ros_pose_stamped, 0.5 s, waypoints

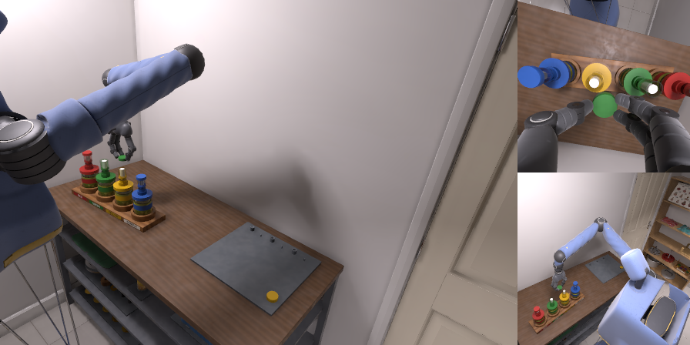R 649 107 289, 1 2 -100, 2 100 2, 34, tips 0 -29 176, 15 28 178, -15 28 178. Base. Camera -346 -1066 951, 82 38 -44, 46 -88 10
pose: {position: {x: 0.6491, y: 0.1071, z: 0.2890}, orientation: {x: 0.009, y: 1.000, z: 0.011, w: 0.002}}
gripper: {position: 0.0345}
thumb: {thumb_x: 0.0000, thumb_y: -0.0291, thumb_z: 0.1758}
index: {index_x: 0.0152, index_y: 0.0279, index_z: 0.1777}
middle: {middle_x: -0.0152, middle_y: 0.0278, middle_z: 0.1778}
base: {forward: 0.0000, left: 0.0000, turn_left: 0.000}

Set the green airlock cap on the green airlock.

pose: {position: {x: 0.6275, y: 0.2114, z: 0.2822}, orientation: {x: 0.009, y: 1.000, z: 0.015, w: 0.002}}
gripper: {position: 0.0198}
thumb: {thumb_x: 0.0000, thumb_y: -0.0213, thumb_z: 0.1737}
index: {index_x: 0.0152, index_y: 0.0217, index_z: 0.1762}
middle: {middle_x: -0.0152, middle_y: 0.0215, middle_z: 0.1764}
